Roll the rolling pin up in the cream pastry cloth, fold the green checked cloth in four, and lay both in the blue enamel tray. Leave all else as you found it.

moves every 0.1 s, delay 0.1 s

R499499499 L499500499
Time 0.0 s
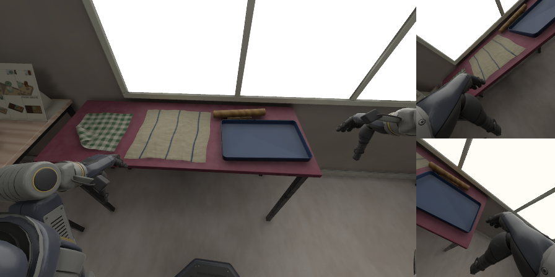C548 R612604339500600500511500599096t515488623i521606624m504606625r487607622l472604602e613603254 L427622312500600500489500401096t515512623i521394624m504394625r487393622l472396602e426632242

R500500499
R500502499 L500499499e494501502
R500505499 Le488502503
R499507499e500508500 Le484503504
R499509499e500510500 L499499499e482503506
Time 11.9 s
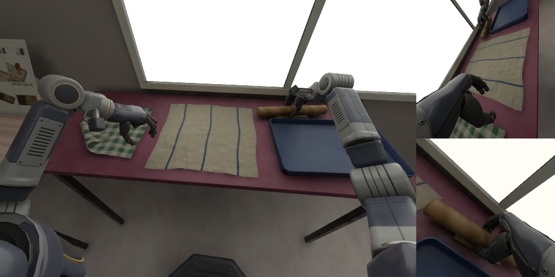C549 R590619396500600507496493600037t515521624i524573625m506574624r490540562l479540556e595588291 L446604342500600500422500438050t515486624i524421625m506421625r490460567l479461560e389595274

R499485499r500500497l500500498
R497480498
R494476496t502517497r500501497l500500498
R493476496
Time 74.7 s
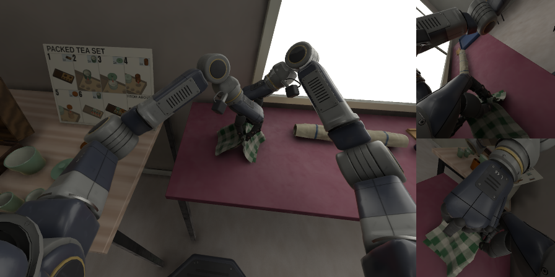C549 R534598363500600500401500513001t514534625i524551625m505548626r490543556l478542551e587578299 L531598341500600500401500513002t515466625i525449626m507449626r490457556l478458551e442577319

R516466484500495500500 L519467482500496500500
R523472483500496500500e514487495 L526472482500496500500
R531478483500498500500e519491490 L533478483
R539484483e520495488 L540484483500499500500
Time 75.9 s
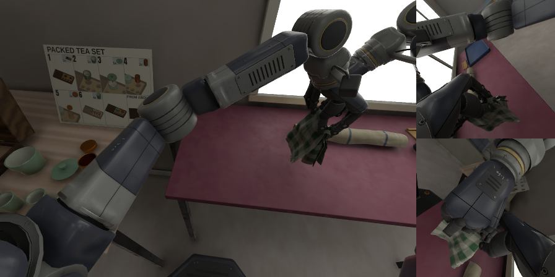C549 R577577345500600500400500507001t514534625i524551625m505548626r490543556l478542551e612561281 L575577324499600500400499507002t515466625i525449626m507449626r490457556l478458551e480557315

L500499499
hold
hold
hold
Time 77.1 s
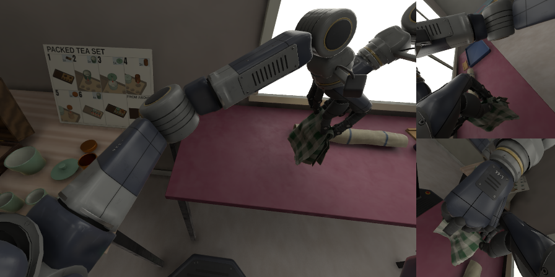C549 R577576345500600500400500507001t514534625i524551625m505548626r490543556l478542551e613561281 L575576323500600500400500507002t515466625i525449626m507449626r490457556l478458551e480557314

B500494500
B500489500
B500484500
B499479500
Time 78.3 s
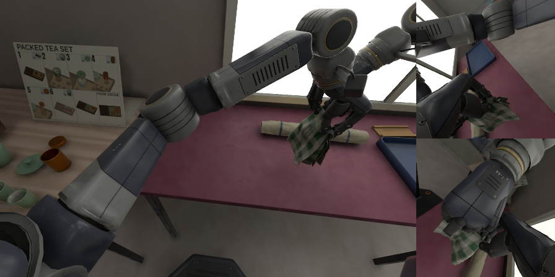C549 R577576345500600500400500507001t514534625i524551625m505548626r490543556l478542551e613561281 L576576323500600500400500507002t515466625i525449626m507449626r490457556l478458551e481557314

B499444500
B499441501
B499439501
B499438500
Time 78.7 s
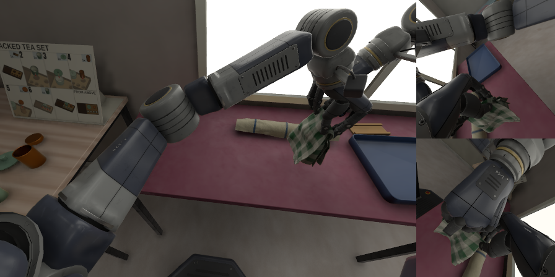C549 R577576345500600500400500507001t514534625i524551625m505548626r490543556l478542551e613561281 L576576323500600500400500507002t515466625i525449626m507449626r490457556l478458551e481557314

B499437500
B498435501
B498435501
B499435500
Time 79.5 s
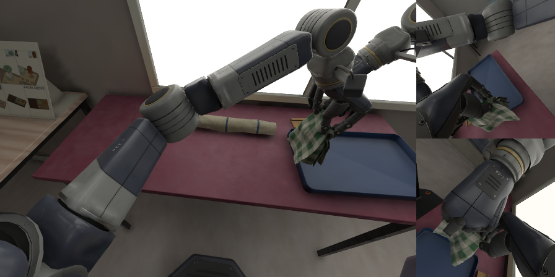C549 R577576345500600500400500507001t514534625i524551625m505548626r490543556l478542551e612561281 L575576323500600500400500507002t515466625i525449626m507449626r490457556l478458551e480557314

B499440500
B499442500
B499444501
B499447501
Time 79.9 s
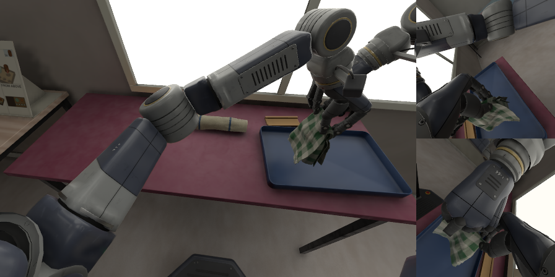C549 R577576345500600500400500507001t514534625i524551625m505548626r490543556l478542551e609561281 L575576323500600500400500507002t515466625i525449626m507449626r490457556l478458551e477557315

B498450500
B498453500
B499457500
B500462500
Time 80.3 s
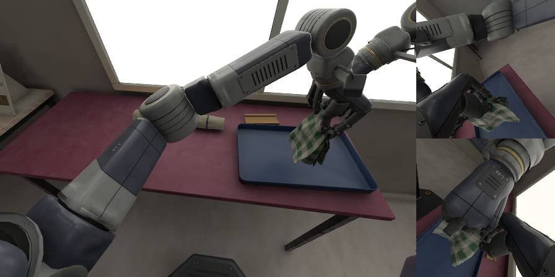C549 R577576345500600500400500507001t514534625i524551625m505548626r490543556l478542551e610561281 L575576323500600500400500507002t515466625i525449626m507449626r490457556l478458551e478557315

B500466500
B499470501
B499475501
B500480500
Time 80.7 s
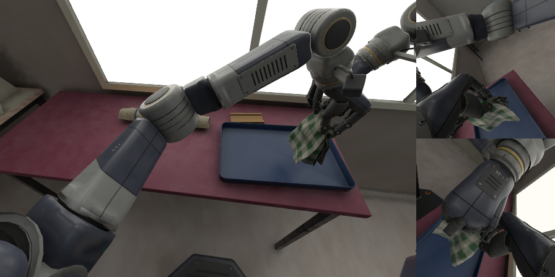C549 R577576345500600500400500507001t514534625i524551625m505548626r490543556l478542551e611561281 L575576323500600500400500507002t515466625i525449626m507449626r490457556l478458551e479557315

B500484499
B500489500
B500495500
hold
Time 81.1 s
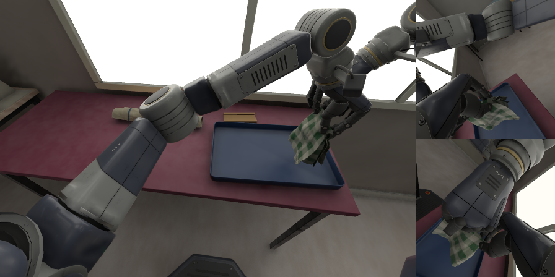C549 R577577345500600500400500507001t514534625i524551625m505548626r490543556l478542551e612561281 L575577323500600500400500507002t515466625i525449626m507449626r490457556l478458551e480557315

hold
hold
hold
hold
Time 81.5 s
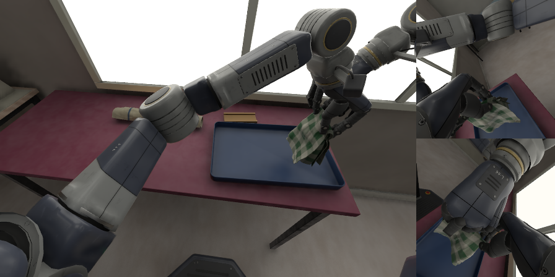C549 R577576345500600500400500507001t514534625i524551625m505548626r490543556l478542551e613561281 L575576323500600500400500507002t515466625i525449626m507449626r490457556l478458551e481557314

R499499499
hold
hold
hold
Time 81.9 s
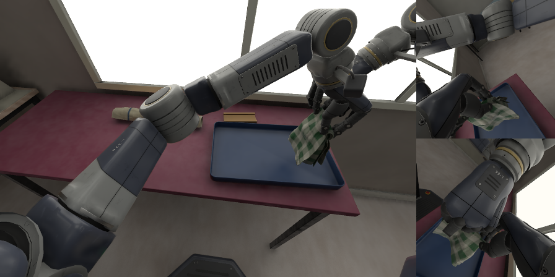C549 R577576345500600500400500507001t514534625i524551625m505548626r490543556l478542551e613561281 L575576323500600500400500507002t515466625i525449626m507449626r490457556l478458551e481557314

hold
hold
hold
hold
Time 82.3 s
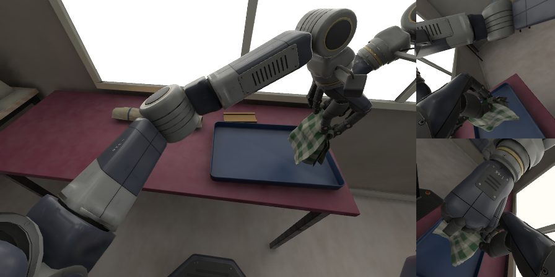C549 R577576345500600500400500507001t514534625i524551625m505548626r490543556l478542551e613561281 L575576323500600500400500507002t515466625i525449626m507449626r490457556l478458551e480557314

hold
hold
hold
R499505498500500499500 L498505498500500499500
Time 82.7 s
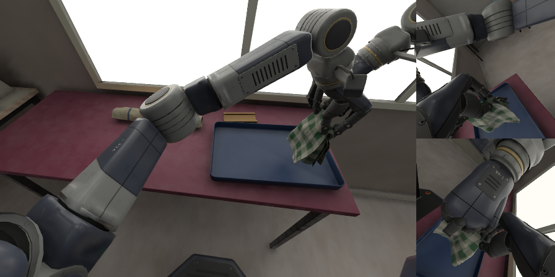C549 R577577345500600500400500507001t514534625i524551625m505548626r490543556l478542551e613561281 L575577323500600500400500507002t515466625i525449626m507449626r490457556l478458551e480557314

R499511496500501497500 L498511497500501498500
R497520495500501495500 L496520496500501496500
R493527495499501493500 L492527495500501494500
R484530497499501491500 L484530497499501493500
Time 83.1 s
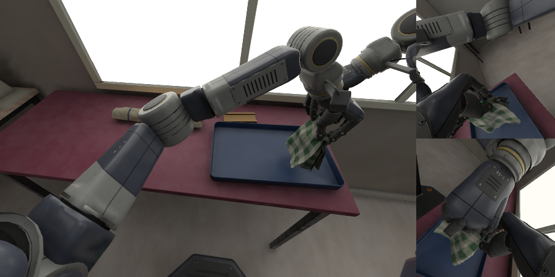C549 R576585344507600499401507508001t514534625i524551625m505548626r490543556l478542551e614565279 L574585322506600500401506509002t515466625i525449626m507449626r490457556l478458551e475565317

R476528500499501491500e496508504 L476528500499500493500
R469523501499500493500e493504509 L469524501499500494500e460531504
R465519502500500494500e490504512 L465520502499500495500e459526502
R463519502500500494500e487504515 L464519502499500495500
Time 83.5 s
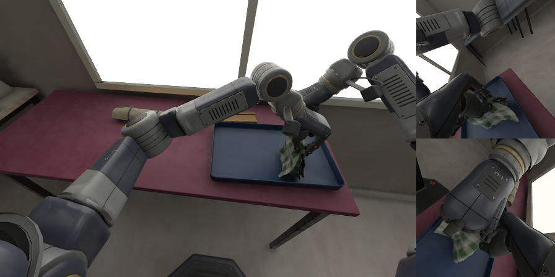C549 R564596344519598498402519509001t514534625i524551625m505547626r490543556l478542551e611568282 L562596323515599499402515508002t515465625i525449626m507448626r490457556l478458551e458579319

R464520502500500494500e486504515 L464520502500500495500
R466521503500500494500 L465522502500500495500
R467523502500500493500 L467524502499501495500
R468524502499500493500 L469524502499501495500
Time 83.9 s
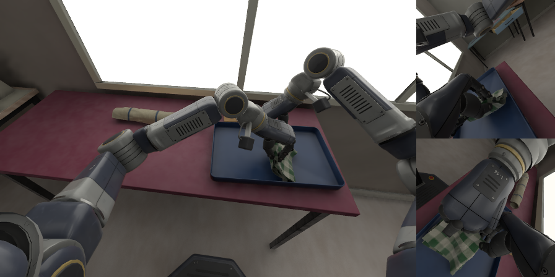C549 R549606346529596498405529509001t514534625i524551625m505547626r490543556l478542551e604570289 L547606324523597498403523509002t515465625i525449626m507448626r490457556l478458551e441593314

R470524502499500493500 L470523502499500494500
R473522502500500492500 L473522502499500494500
R475519501500500492500e479499515 L476520502499500494500
R478515501500500493500e480496514 L479516501500500495500
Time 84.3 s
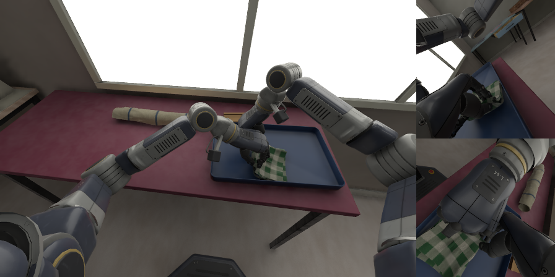C549 R538616347540591496409540508001t514534625i524551625m505547626r490543556l478542551e595571297 L536616325533594497406533508002t515465625i525449626m507448626r490457556l478458551e430606303

R482511501500500494500 L482511500500500496500
R487507500500500496500 L487507500499500497500e490509488
R492503500500500498500 L492504501500500498500e493503493
R497501500500500499500 L496502500
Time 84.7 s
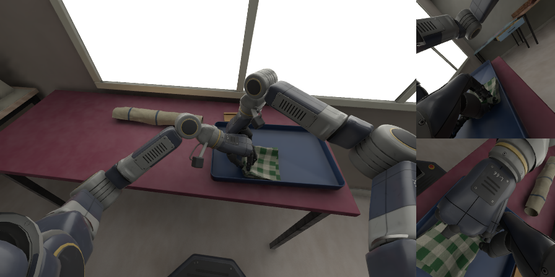C549 R532620347546588496412547508000t514534625i524551625m505547626r490543556l478542551e589570300 L530620326538592497408538508002t515465625i525449626m507448626r490457556l478458551e425611296

hold
hold
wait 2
R500499499t503521493i498492497m500491495 L500499499i496511496
R500498499t502512496i499500499m501501498r500499502l500499501 L500498499t502489496i498502499m499501497r500501502l500501501
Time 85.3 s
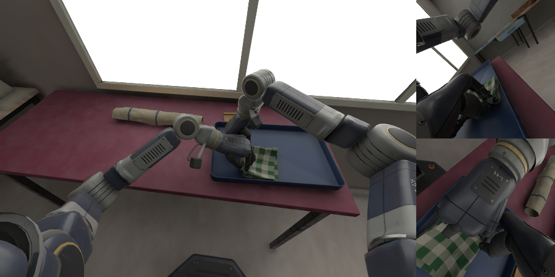C549 R532620347547588496412547508001t514533625i524551625m506547626r490543556l478542551e588570301 L530620325538593497408538508002t515465625i525449626m507448626r490457556l478458551e425611296

R499497499t501495499i501516501m501518500r500499503l501499503 L500498499t501506499i500487501m500485500r500502507l501502505
R499497499t501483499i501524500m501527500r500498508l501497506 L499497499t501518499i500479500m499479499r500502506
R499497499t500478500i500520500m499523500r500498507l501498507 L499497499t501521500i500474499m499477500
Ri499516499m499517500 L499497500m500485500r500500502l500500502
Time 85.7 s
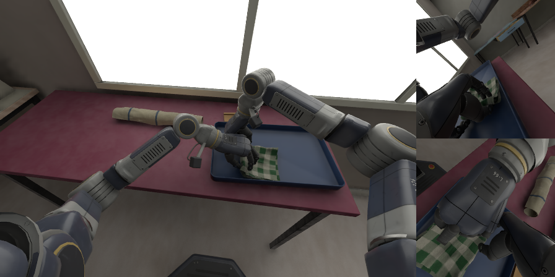C549 R532619347547588496412547508035t515521624i525571626m507571625r490541563l479539557e588569301 L530619325538593497408538508034t515479624i524431626m506429625r490459562l478460556e425611297

R498498499t500494500i499507500r500499503 L498498500t500506500r500500502l500500502
R496497500m500504500l500500501 L496498499i500498500
R491496500 L491496499r500500502l500500502
R487494500t500498500i500502500m500502500 L487493500t500502500i500498500m500498500r500500502
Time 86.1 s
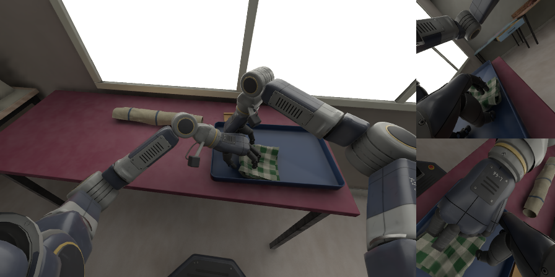C549 R529618348547588496412547508048t515515624i524578626m506578625r490540566l478539559e587569302 L527618326538593497408538508048t515485624i524422626m507422625r490459564l478460558e424611296

R486488500t500491500i500509500m500509500 L486488501t500509500i500491500m500491500
R488483500501501500500 L484483501500499500500
R492480500502505501500 L481481500499496501500r500500501l501501501
R494480500503509502500 L476481501498493502500
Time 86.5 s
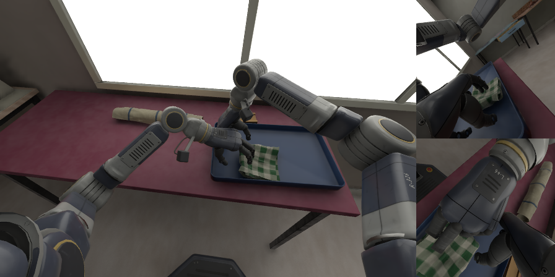C549 R524611348546589495412546512065t515507624i524587626m506587625r490540566l478539559e583566303 L520612326537593497407538505064t515493624i524413626m507413625r490459565l478460559e420609295

R495483501504512503500 L469482505498489502500e479494493
R495486503504515504500e504492499 L463486508498487503500e476495489
R492489505505516504500 L460490514498486503500e479496487
R489492507505516503500 L459492520498486503500e481495487
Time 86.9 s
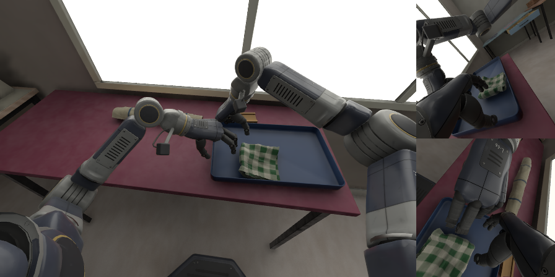C549 R521605350540591492415540533066t515506624i524587626m506587625r490540566l478539559e585562303 L504605331534594501407534486066t515493624i524413626m507413625r490459566l479461560e410607290

R487494509505516504500 L458494524498486503500e483494489
R486495510505516504500 L457495526498486503500e484494491
R485495510505516504500 L458495526498486503500e485493493
R486495510505516503500 L458495526498487503500e487491494
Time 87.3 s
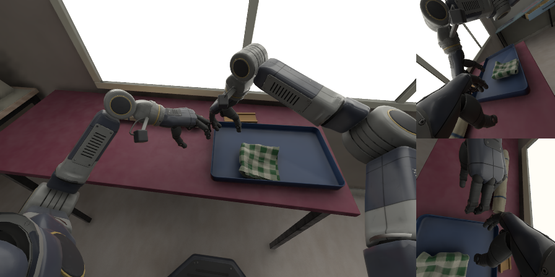C549 R515603354532594490424532556066t515506624i524587626m506587625r490540566l478539559e582561304 L485603342530595505411529465066t515493624i524413626m507413625r490459566l479461560e403604285

R487495510506516503500 L458495526498487503500e488490495
R486495510506516504500 L458495526498486504500e488489496
R486496510505516504500 L459496525499486504500e489489497
R485497510505516504500 L460496525499486503500e491490498
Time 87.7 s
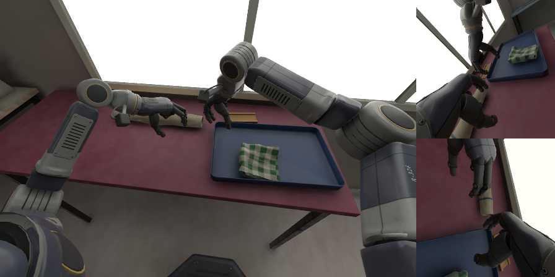C549 R508601359524596490439523576066t515506624i524587626m506587625r490540566l478539559e578559306 L466601354524597508419524446066t515493624i524413626m507413625r490459566l479461560e398600283

R483499509505516504500 L463498524498485503500e492491499
R481500509505516504500 L467501523498485503500e494491501
R481502510506516503500 L470503522498486503500e495492501
R480504510506517503500 L472504521498486503500
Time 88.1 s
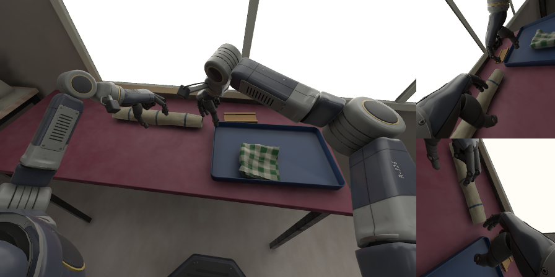C549 R499601364517598493459514590066t515506624i524587626m506587625r490540566l478539559e571558308 L450602365518598509432519429066t515493624i524413626m507413625r490459566l479461560e395596283

R479505510505517504500 L472504521499485504500
R479505510505517504500 L473504521499485504500
R479505510506517504500 L473504520498485503500
R479505510506516504500 L473504520498485503500
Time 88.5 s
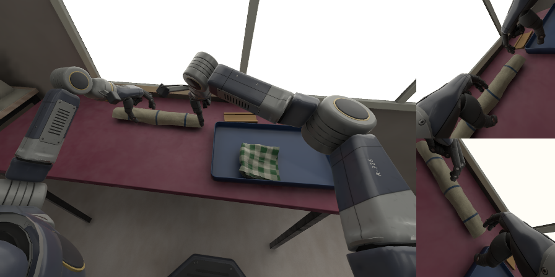C549 R488604370509600498487503599066t515506624i524587626m506587625r490540566l478539559e559559309 L435604376510599509452513413066t515493624i524413626m507413625r490459566l479461560e394593284

R479505510506516504500 L473504521498485504500e499489507
R479504509506517504500 L473504521498486504500e499488507
R480504509505516504500 L474504520499486503500e501490508
R482504508505514503500 L476504518499487503500
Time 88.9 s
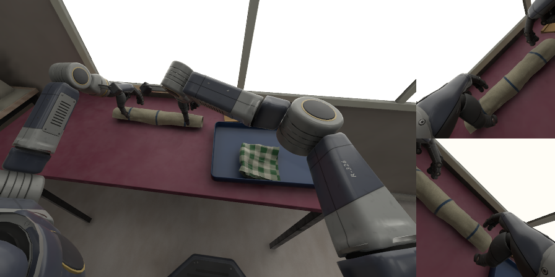C549 R479606374503600503509497600066t515506624i524587626m506587625r490540566l478539559e546560309 L424606384505600508470509405066t515493624i524413626m507413625r490459566l479461560e394588287

R487502505504511502500 L483503513499491502500
R492501503503507502500 L490501508500494502500
R498500501501503501500 L496499503
R501500499500501500500
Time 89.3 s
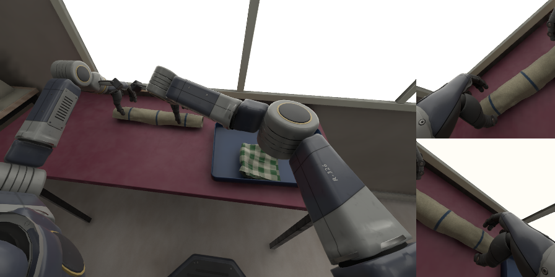C549 R475607376502600507521493598066t515506624i524587626m506587625r490540566l478539559e538561308 L418608389501600507479507402066t515493624i524413626m507413625r490459566l479461560e395587289

L501499499500500500500
hold
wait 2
L502498498
R502499499
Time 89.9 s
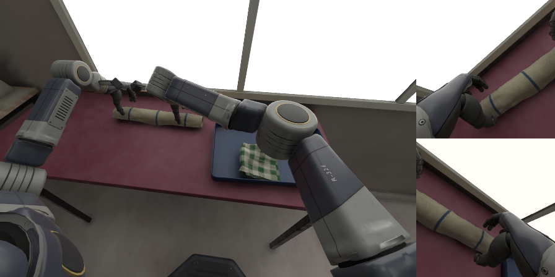C549 R475608376502600507521493598066t515506624i524587626m506587625r490540566l478539559e538561308 L418608389501600507479507402066t515493624i524413626m507413625r490459566l479461560e395587289

hold
L501499499
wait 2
R501502501500499500500 L501502500500499500500
R502505504500498500500t500504500i500497500m500496500 L501505501500498500500t500496500i500503500m500504500
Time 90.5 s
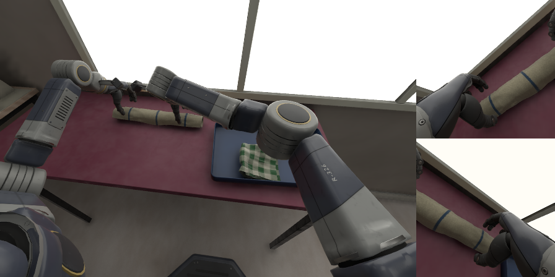C549 R475608377502600507521493598066t515506624i524587626m506587625r490540566l478539559e538561308 L418608389501600507479507402066t515493624i524413626m507413625r490459566l479461560e395587290

R503510506500498500500t500505500i500499500m500498500 L502510501500497500500
R503514507501497501500t501511500i499496500m500496500r500501498l501501499 L502514501500497500500t500498500i500499500m499500500
R502517506t500502500i499500500m500499500r500501500l501500500 L502516501500498500500t500494500i500501500m500502500r500500499
R502517503500499500500t500507500i500496500m500495500r500500499l500500499 L501517500t500499500i500502500m500501500r500501500
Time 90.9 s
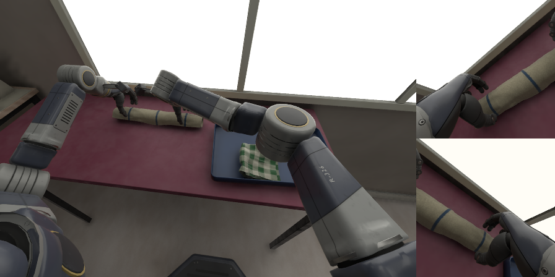C549 R476613380501600507517493598056t515513624i524585626m506584625r490540565l479539559e538565308 L419613390502600506483507402061t515490624i524414626m506415625r490459566l479461560e396590289

R501515500t500496500i500499500m500499500r500500501l500500501e497503499 L501515499t500495500m500504500r500500499
R501512499e499502499 L501512499t500502500m500500499r500500501
R501507499t500495500m500502500r500500501e498504499 L501507499m500499500
R501505499 L501504499
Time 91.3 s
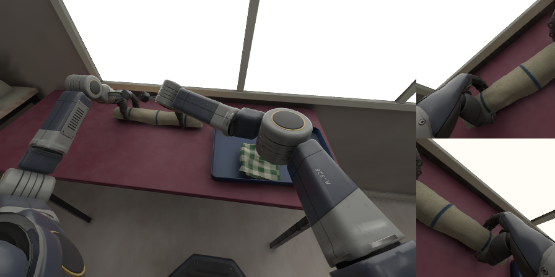C549 R476619381501600507516493598056t515512624i523583626m506583625r490540566l479539559e538566307 L419619390501600506484507402056t515488624i524417626m506417625r490460566l479461559e397593288

hold
L500500499
Rt500505500i500496500m500496500 Lt500496500i500504500m500504500
Rm500495500 Lt500495500m500505500
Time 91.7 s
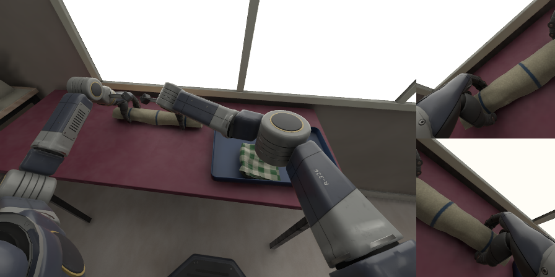C549 R476620381501600507516493598058t515510624i523583626m506583625r490540566l479539560e538567307 L419620390501600506484507402058t515489624i524417626m506416625r490460567l479461560e397593288

Rt500505500i500496500m500495500 Lt500495500i500505500m500505500
Rt500504500i500495500m500495500 Lt500496500i500505500m500505500
Rt500504500i500495500m500495500 Lt500496500i500506500m500505500
Rt500504500i500494500m500495500 Lt500496500i500506500m500505500
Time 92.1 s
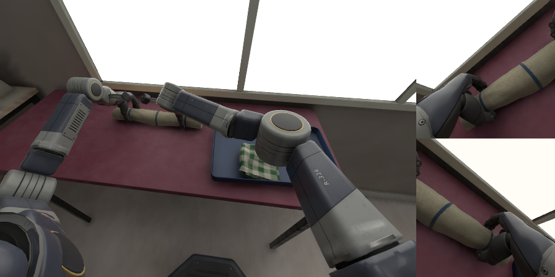C549 R476620381501600507516493598047t515516624i523578626m506578625r490540566l479539560e538567307 L419620390501600506484507402047t515484624i524422626m506422625r490460567l479461560e397593288

Rt500504500i500494500m500495500 Li500506500m500505500
Ri500494500m500494500 Lt500495500i500507500m500506500
Rt500501500i500493500 Lt500499500i499508500
Ri500492499m500494499 Li499508499m500507499
